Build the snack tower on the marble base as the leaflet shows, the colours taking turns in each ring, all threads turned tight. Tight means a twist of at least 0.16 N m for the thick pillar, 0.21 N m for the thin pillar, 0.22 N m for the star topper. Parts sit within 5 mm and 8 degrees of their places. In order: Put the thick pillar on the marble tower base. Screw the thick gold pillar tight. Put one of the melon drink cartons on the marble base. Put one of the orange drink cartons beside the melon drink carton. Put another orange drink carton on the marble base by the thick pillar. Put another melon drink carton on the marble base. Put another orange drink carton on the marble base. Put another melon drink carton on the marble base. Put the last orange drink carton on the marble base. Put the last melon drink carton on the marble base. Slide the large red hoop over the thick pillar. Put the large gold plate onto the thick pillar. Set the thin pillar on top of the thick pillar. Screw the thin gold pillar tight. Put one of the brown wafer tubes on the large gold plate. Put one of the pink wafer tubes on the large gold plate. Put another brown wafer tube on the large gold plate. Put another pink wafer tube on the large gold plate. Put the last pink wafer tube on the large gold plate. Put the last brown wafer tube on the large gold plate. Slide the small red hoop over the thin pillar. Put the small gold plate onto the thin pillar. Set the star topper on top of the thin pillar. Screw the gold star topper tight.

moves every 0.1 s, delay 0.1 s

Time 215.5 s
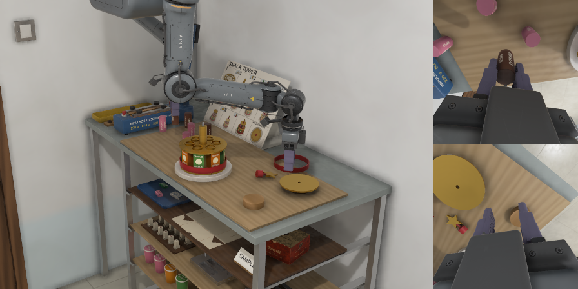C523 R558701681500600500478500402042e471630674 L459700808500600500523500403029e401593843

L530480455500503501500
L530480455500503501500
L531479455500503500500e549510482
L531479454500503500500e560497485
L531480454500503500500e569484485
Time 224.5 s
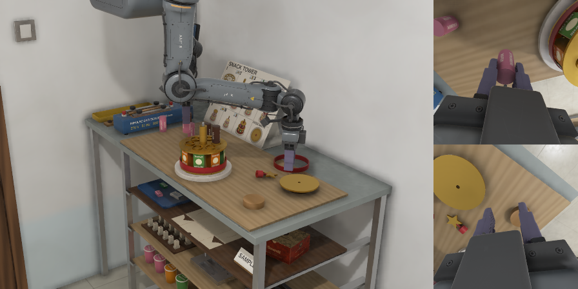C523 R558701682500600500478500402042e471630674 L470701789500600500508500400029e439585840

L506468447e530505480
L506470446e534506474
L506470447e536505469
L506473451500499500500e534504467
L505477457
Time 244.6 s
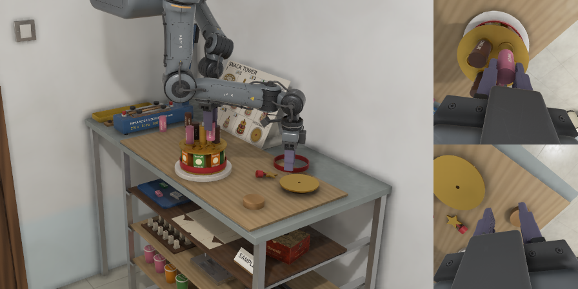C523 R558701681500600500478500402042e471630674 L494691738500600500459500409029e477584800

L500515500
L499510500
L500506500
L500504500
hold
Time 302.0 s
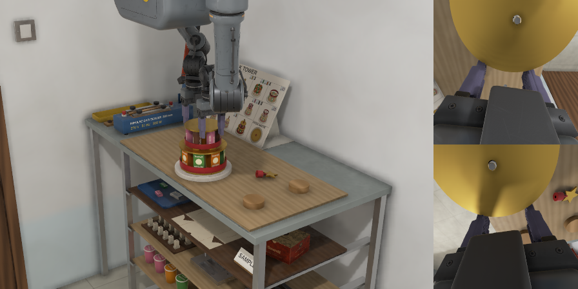C523 R495694731501600499591500542061e506629644 L479694764500600501409500458061e441577810

R502500494 L499500505
R503501494 L497500506
R502500496 L498500504
R501498498 L499499503
R500493498 L500493501
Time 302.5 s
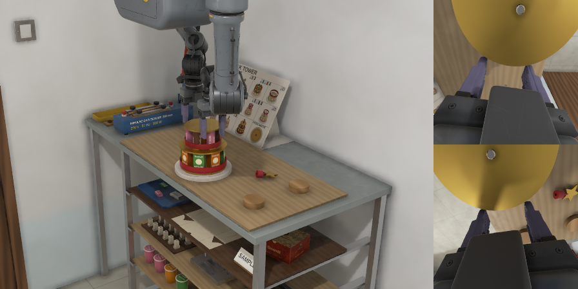C523 R496693729500600500591500542060e506629641 L479694766501600500409501458060e439576810

R500486499 L499485500
R500476500 L499475500
R500469500 L500468500e496483506
R500472500 L500471500
R500479500 L500478500
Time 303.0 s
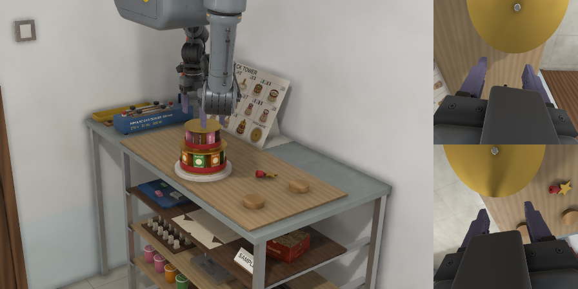C523 R496682728500600501591500542060e501629640 L478682766501600500409501458060e436570812

R500486500 L500485500
R500491500 L500490500
R500496500 L500495500
L500498500
hold
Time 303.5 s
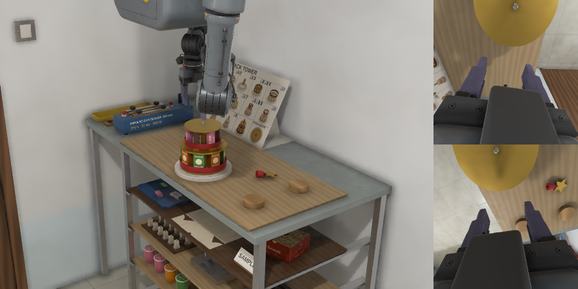C523 R496676728500600500591500542060e498629640 L478675766501600500409501458060e435567814

hold
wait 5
B500505500
B500517500
B499532500
L498500502 B499543501
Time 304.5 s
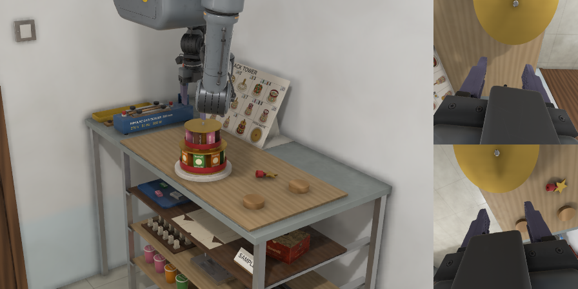C523 R495676730500600500591500542060e496629642 L477675768501600500409501458060e433567816

R498500501 B499547501
B500542501
B500529500
B500512500
hold
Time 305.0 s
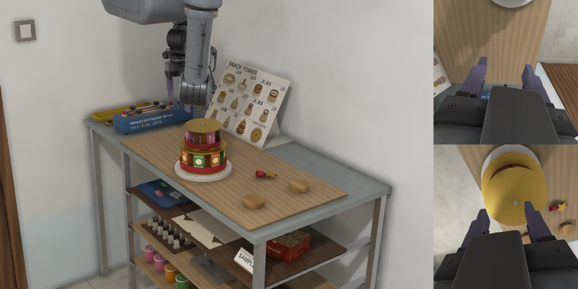C523 R481676749500600501591500542060e483629660 L463675787500600500410501457060e420567834

hold
hold
hold
hold
R506501498500508500484
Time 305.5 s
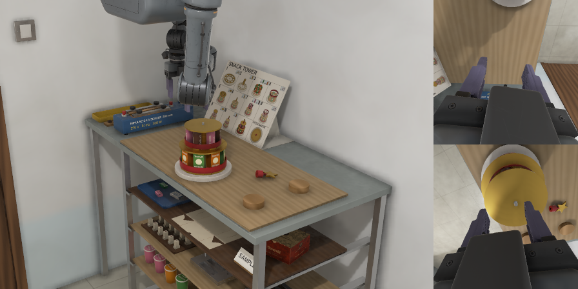C523 R482676749500600500591500542060e483629661 L463675787501600500410501457060e420567834

R512503496500518500500
R522505493500532500500
R530506491500544500500
R535507489500549500500
R535507489500550500500
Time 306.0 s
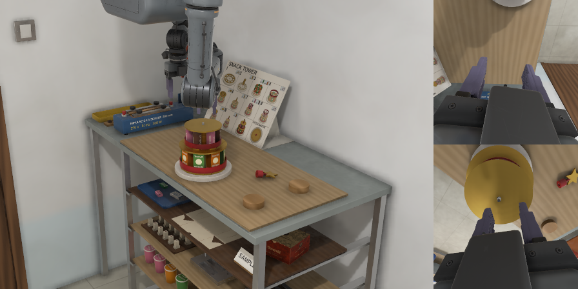C523 R491678746500600500600500497044e486630657 L463675787501600500410501457060e420567834

R535508490500551500500
R535508489500551500500
R538508488499549500500
R541509487499544502500
R544509487498530504500
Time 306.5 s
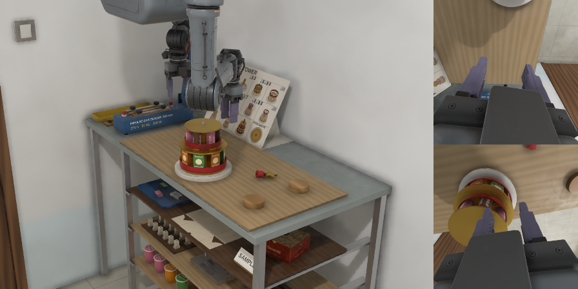C523 R513683739499600499546500411044e490630652 L463675787501600500410501457060e420567834

R544511485497514507500
R543519486497505508500
R537530488498501507500
R524543492499499505500
R511551496
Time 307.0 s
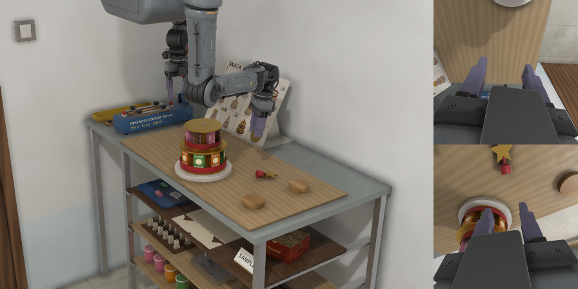C523 R535695732485599496526500403044e489629661 L464675787501600500410501457060e420567834

R504549498500499500500
R501540499
R500527500
R500517501
R500509501500500500500
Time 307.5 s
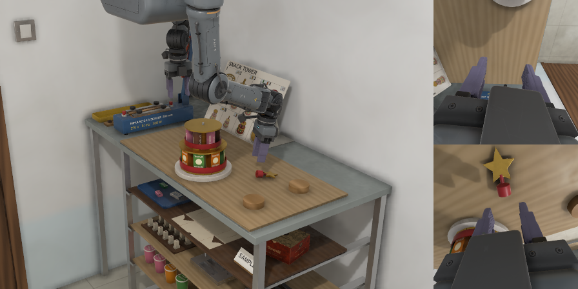C523 R537716731484599496527500404044e493629667 L463675787501600500410501457060e420567834

R500504500
hold
hold
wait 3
R500499500
hold
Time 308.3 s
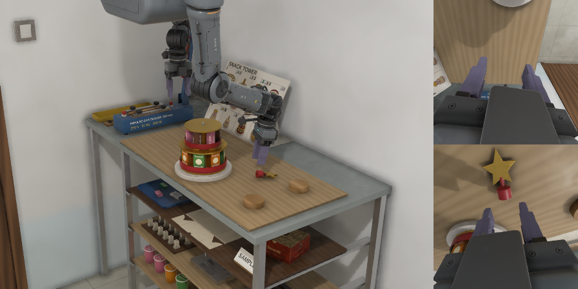C523 R537718731484599496527500404044e494628668 L463675787501600500410501457060e420567834

hold
hold
R501509500
R501519500500499500500
R500525500
R500528501
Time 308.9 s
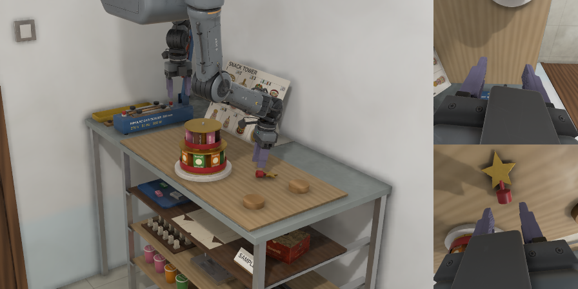C523 R537722731484599495527500404044e496628669 L463675787501600500410501457060e420567834

R500523500
R501515500
R500508500
R500504500
hold
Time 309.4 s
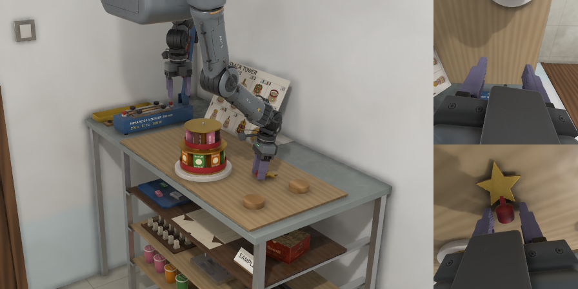C523 R537733731484599495528500404044e501626675 L463675787501600500410501457060e420567834

hold
R500500500500500500460
R500500500500500500460
R500500500500500500460
hold
R500500500500500500467
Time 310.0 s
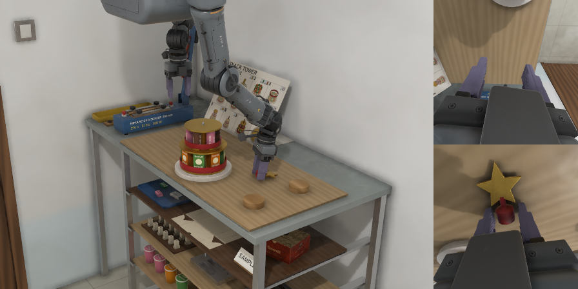C523 R537733731484599496528500404033e502626675 L463675787501600500410501457060e420567834

hold
hold
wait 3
R500491500
R499481500500498499500
R497472500501489496500
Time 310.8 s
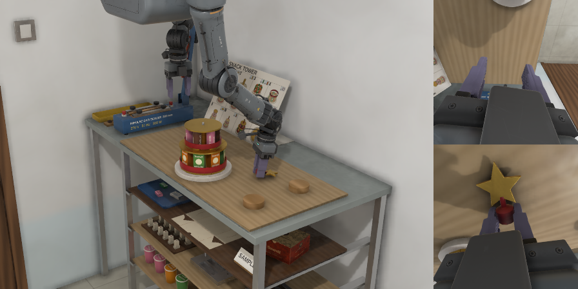C523 R537730731484599496528500404027e501626674 L463675787501600500410501457060e420567834

R494467500502481493500 L501500499500500500472
R491470501504474492500 L506500494500497500500
R489478502506470491500 L513500488500494500500
R489485502508469491500 L525499479500489500500
R489489503510470491500e506501465 L536499470500485500500
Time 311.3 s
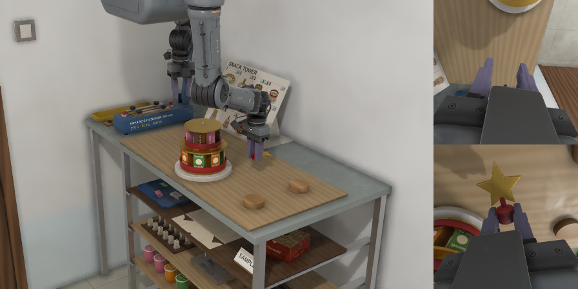C523 R533716732500600500566500425027e495630658 L468675783501600500413501451035e424568834

R490489505513472490500 L542499464500482500500
R490489506517475489500 L544499462500481500500e559516478
R489490507522479489500 L543500461500481501500e557515473
R490490507526483490500 L544499462500481501500e552513470
R492489507530488490500 L543499462500480500500e549507468
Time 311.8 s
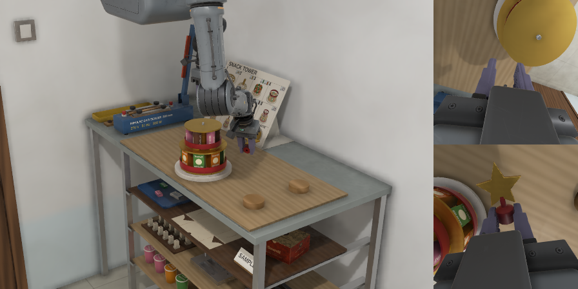C523 R527710735514593534593499464027e499628636 L491675763500600500434500425032e454577823

R493489508532492490500 L542499463500480500500e549499466
R495489507532496491500 L542499464500482500500e544498465
R496488507533499491500 L539499467500483500500e539495465
R496488506533500491500 L531499473500486500500e530494471
R497488504533500491500 L523499480500490499500e519498478
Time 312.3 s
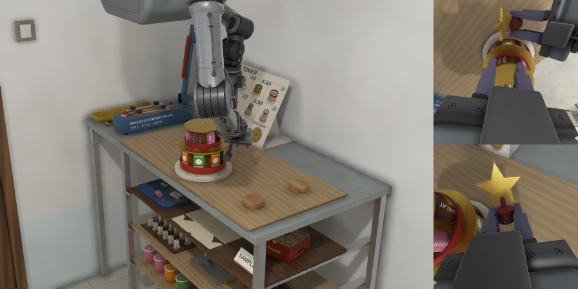C523 R523703739521554582597500475027e497624620 L514674743500600500464500407032e479578804

R497488503531500492500 L515500487500493499500
R496489501527501493500 L510499491500496500500
R497491501521501494500 L506499495500498500500
R498493501514500496500 L503500498
R499496501508500498500
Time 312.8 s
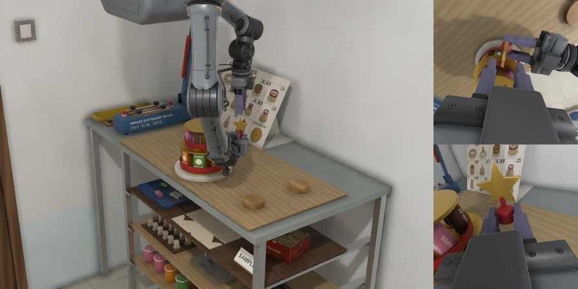C523 R521698740526508596597500474027e492627627 L520674738500600500474500404032e486578796

R500498500504500499500
R500499501
hold
hold
hold
hold
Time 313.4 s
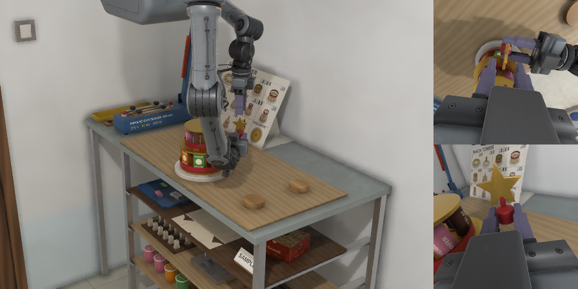C523 R521697740526500597597500474027e492628631 L520674737500600500474500404032e486578796

hold
L500499500
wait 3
L500509500500498500500
L500518500500497500500
L499525500
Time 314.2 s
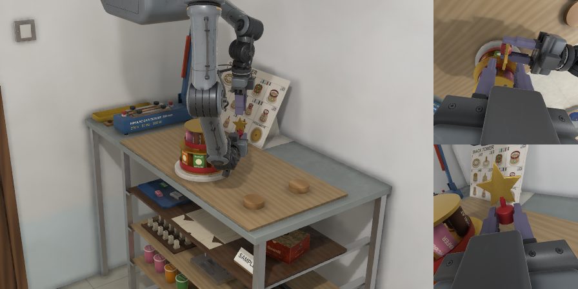C523 R521697740526500597597500474027e492628630 L520676738500600500475500403032e486579795

L500527500
L500522500500500499500
L500514500500500499496
L500508501
L500504500
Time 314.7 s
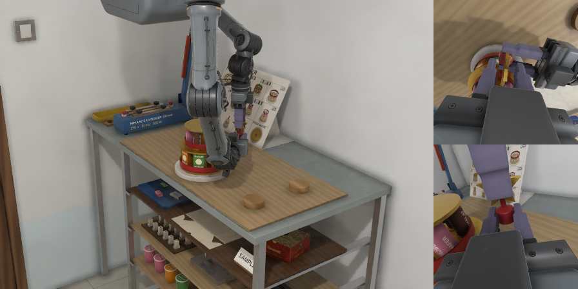C523 R521697740526500597597500474027e492628630 L520687737500600500476501403032e484585792

hold
hold
L500500500500500500496
hold
L500500500500500500496
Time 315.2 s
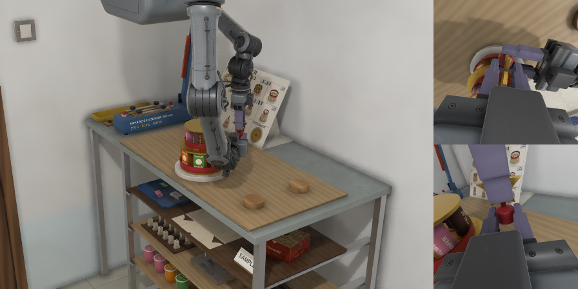C523 R521697740526500597597500474027e492628630 L520689737501600500476501403024e484586792

hold
L500500500500500500496
hold
L500500500500500500496
hold
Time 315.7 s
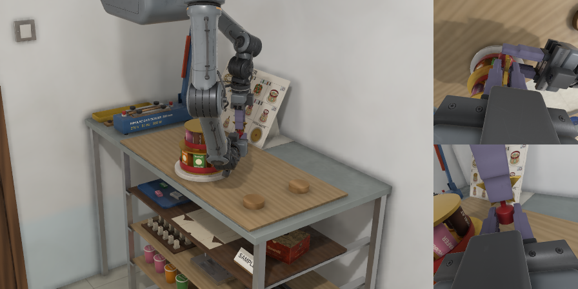C523 R521697740526500597597500474027e492628630 L520689737501600500476501403016e484586792

L500500500500500500497
hold
L500500500500500500497
hold
hold
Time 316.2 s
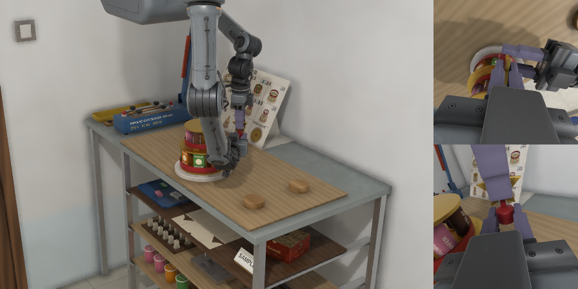C523 R521697740526500597597500474027e492628630 L520689737501600500476501403010e484586792

hold
R500500500500500500518
hold
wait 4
R499500496
R497500489
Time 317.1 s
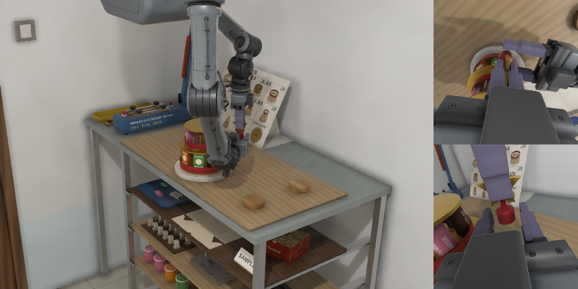C523 R521697740526500597597500474045e492628630 L520689737501600500476501403010e484586792

R496500481
R494500477
R494500479
R496500485
R498500491
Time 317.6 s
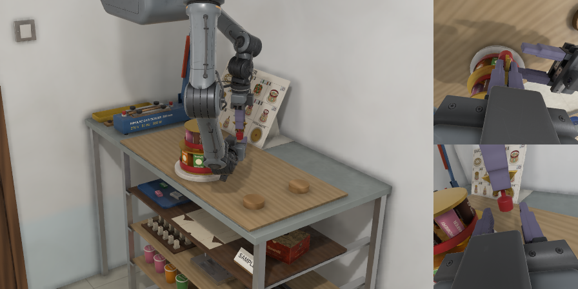C523 R518697730526501597597500474045e490626623 L520689737501600500476501403010e484586792

R499500496
R501501496497500501500 L500495500
R505502494490500503500 L499485501
R510505488481500505500 L495474502500497500500e501486511
R515507484473500507500 L487464504500494500500e499481517
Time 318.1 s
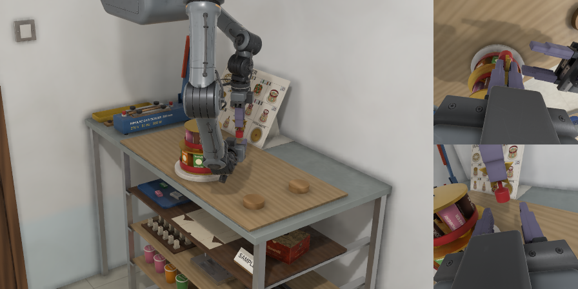C523 R519698727526508596597500474045e490624618 L520686738501600500476501403010e484584793

R516507480468500509500 L474465508499488500500e495477524
R516507479467500509500 L459475513499482501500e485484529
R516507477466501509500 L450487515500479501500e476497529
R516506475466501509500 L451496514500479501500e472505526
R519505472467504510500 L458501512499482501500e474506521
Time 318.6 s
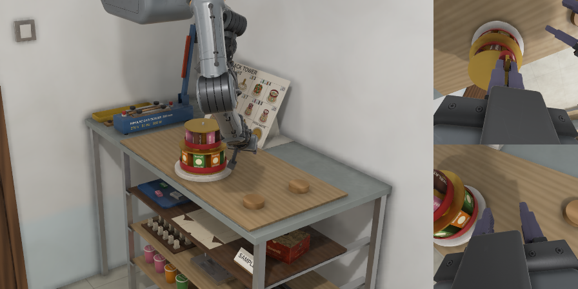C523 R527701716520563575597500474045e500614602 L503671743501600500502500400010e477576807

R522504469468507510500 L470502509499486500500
R525503467471512510500 L480504506500491501500
R529502464474518511500 L490506503500496501500
R530501463480524510500 L496506501
R529500465487529508500 L498504501
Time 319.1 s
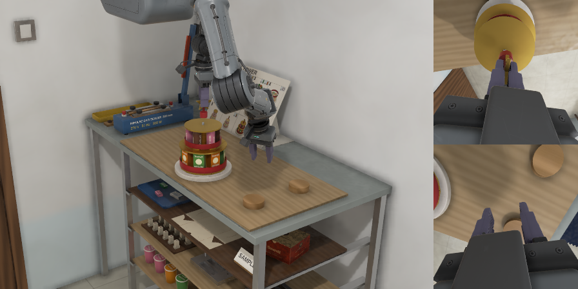C523 R540703698512596526590500456045e510615606 L488672747500600499525499403010e467579814

R528500465492533507500 L499503500500500500500
R528500468495534505500e480513516 L500501500
R527500469497535505500e481513519
R526500469498535505500
R527499470498534504500
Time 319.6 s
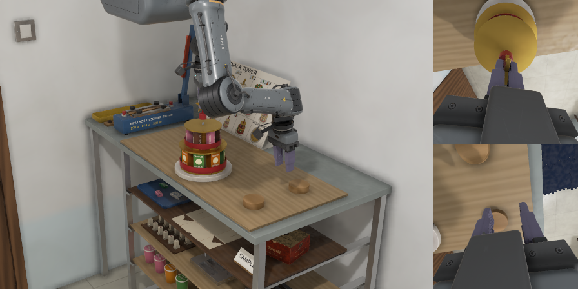C523 R556702680509599505549500413045e501621615 L487674747500600499525499403010e467580814

R526499471498533504500
R523499474499530505500
R519499478500525504500
R514499484500519502500
R510500489500512501500
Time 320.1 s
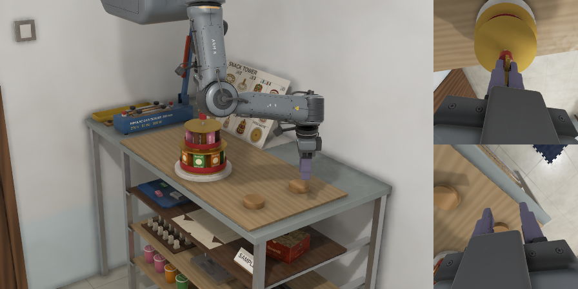C523 R569701665502600500491500400045e500627628 L487673747500600499525499403010e467580814

R506500494500507501500 L500500500
R504499497500504501500
hold
hold
hold
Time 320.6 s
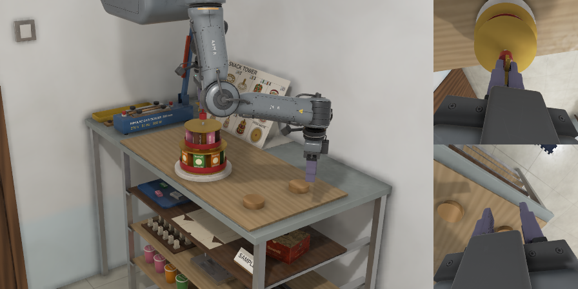C523 R573701661500600500478500403045e501627632 L487673747500600499525499403010e467580814

L500504500
L500507500
L500508500
L500508501
L500506501
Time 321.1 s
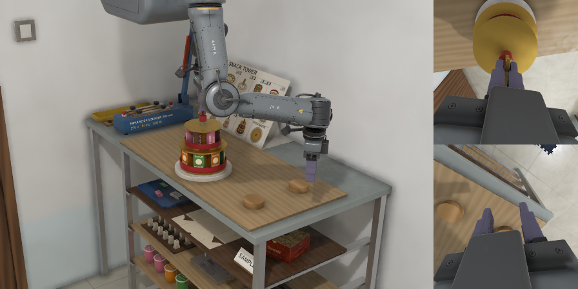C523 R572701661500600500478500402045e501627632 L487676747500600499525499403010e466581814

L500503500
hold
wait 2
L500501500500500500495
L500502500500504500500
L500502500500524500500
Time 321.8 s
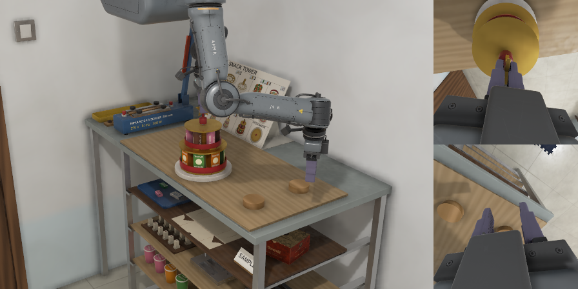C523 R573701661500600500478500402045e501627632 L487678748500600499525499403010e466582813

L500501500500545500500e511489498
L500501500500555500500
L500501500500557500500e513486497
L500501499500557499500
L500501499500557499500e514485495
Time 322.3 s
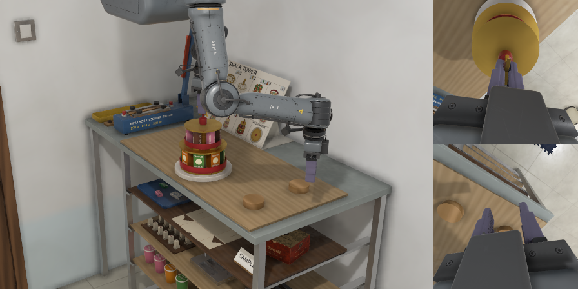C523 R572701661500600500478500402045e501627632 L487678747499600499449499414009e471577813

L500501499500557500500
L499501499500556500500
L499501499500556499500e513485494
L499501499500557500500e507492497
L499501499500557500500
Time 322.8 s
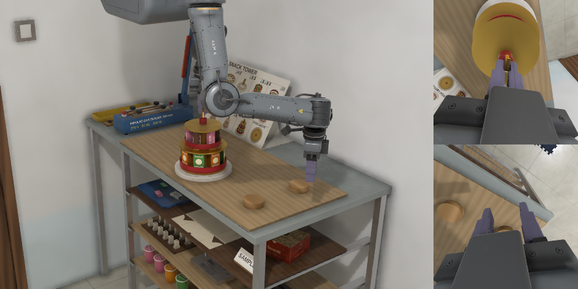C523 R573701661500600500478500402045e501627632 L487678747500600500400500505009e478569810

L499501499500557500500e500500501
L499501499500557500500
L498501499500557500500e499502501
L498501499500556500500e497504502
L498501499500556500500e498502501
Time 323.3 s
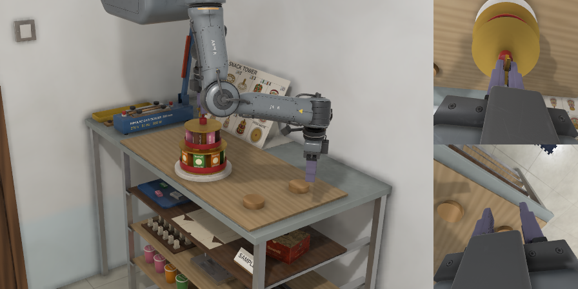C523 R573701661500600500478500402045e501627632 L487678747500600500458500591009e479568809

L499501500500557500500e498502501
L499501500500557500500e500499501
L498501500500557500500e499500502
L499501500500557500500e501498500
L499501500500557500500e498502501
